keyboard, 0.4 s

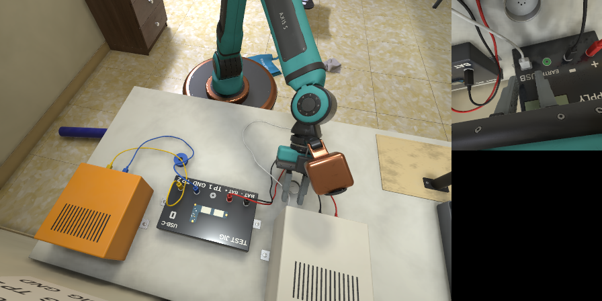R 160 522 163, -15 67 -73, 98 0 -21, 27. Camera 607, -1 87 49, 100 1 0

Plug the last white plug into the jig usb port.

> d16 r23 w44 i4 q14
